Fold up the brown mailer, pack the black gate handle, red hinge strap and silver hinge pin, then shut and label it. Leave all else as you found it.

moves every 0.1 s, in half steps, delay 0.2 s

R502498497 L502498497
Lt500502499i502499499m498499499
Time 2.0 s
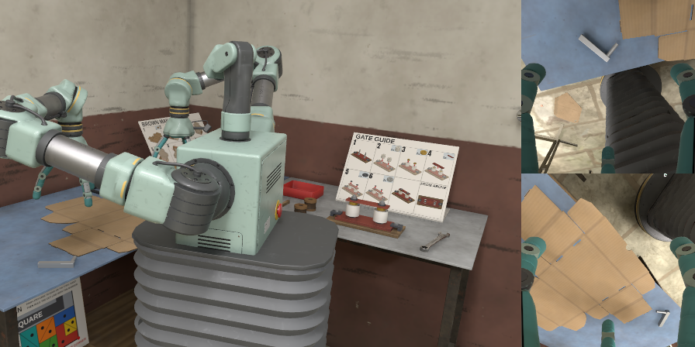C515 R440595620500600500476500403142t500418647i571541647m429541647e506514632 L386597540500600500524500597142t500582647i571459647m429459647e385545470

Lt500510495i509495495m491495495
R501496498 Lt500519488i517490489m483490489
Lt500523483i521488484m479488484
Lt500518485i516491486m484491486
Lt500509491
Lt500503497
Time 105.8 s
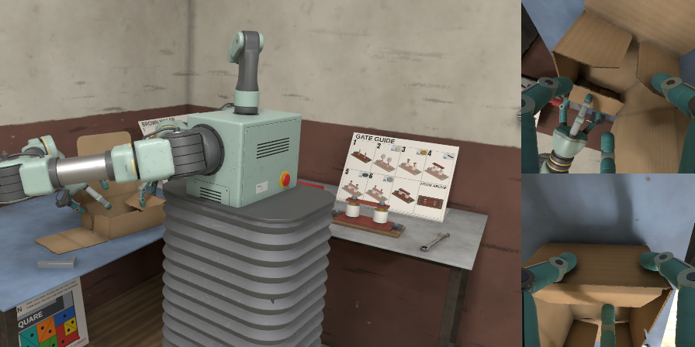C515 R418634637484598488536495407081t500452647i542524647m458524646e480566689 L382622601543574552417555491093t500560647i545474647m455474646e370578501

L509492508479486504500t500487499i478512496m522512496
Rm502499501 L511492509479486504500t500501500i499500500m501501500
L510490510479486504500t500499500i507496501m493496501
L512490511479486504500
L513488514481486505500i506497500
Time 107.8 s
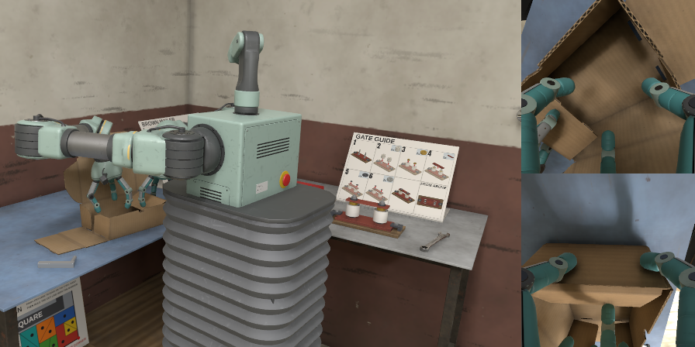C515 R418634637484598488536495407080t500452646i542524646m458524646e480566689 L390628613511599513428517433084t500550647i543475647m457475647e369563537

Rt500500501 L510542510485486510500
Rm502499501 L509536508488488509500
L508528507491490508500
hold
hold
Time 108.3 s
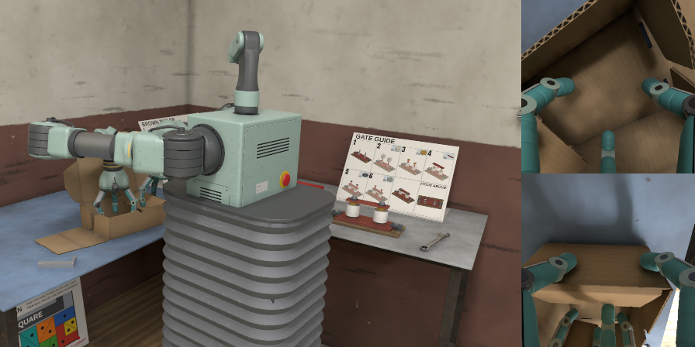C515 R418634638484598488536495407080t500452647i542524646m458524646e480566689 L392638615503600502435503424084t500550647i543475647m457475647e371566547

hold
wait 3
Rm501500499 L500498496
hold
hold
hold
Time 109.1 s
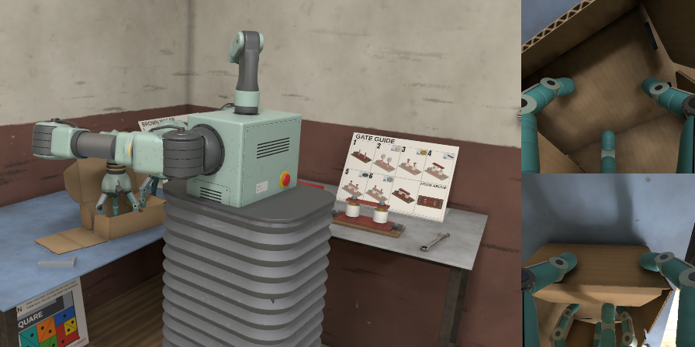C515 R418634638484598488536495407080t500452647i542524646m459524647e480566689 L392640615500600500437500422084t500550647i543475647m457475647e372566549

L501500498
Rm502499500 L501516498
R501498498503500499500t500503500i497499500m501500500 L499536497
R500502500508500493500t500507499i492495499m508495499 L499550497
R500506500514500487500 L499550497
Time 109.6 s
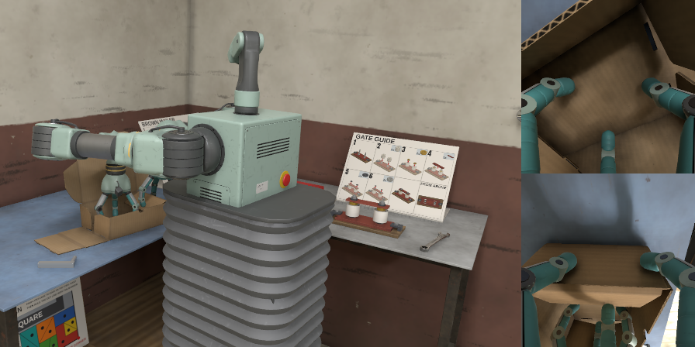C515 R418634638484598488536495407080t500452647i542524646m458524646e480566689 L392642615500600500437500422084t500550647i543475647m457475647e372567549

R498508499516500484500 L500536496
R498510499516500484500t500502500i497499500 L500536496i499499501
R497510501513500485500 Lt500499500
R499510502512500486500
R502510501510500490500 Lm498498501
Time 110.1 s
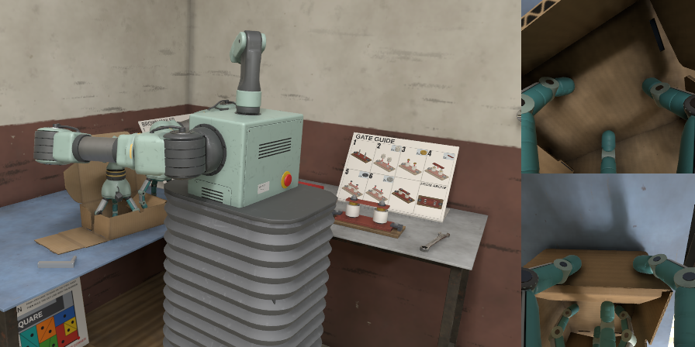C515 R418635638492600497536500407067t500458646i535519645m463520646e474563686 L392645615500600501437500422084t500551646i544476645m458476646e372570549

R503510502507500492500
R504508500 Lt500498501i498498502
R506506501 Lm498497502
R506506501496500500500t500506499i494497499m507497500 Lm497497502
R508504502495500501500 Lt500498501i498498503
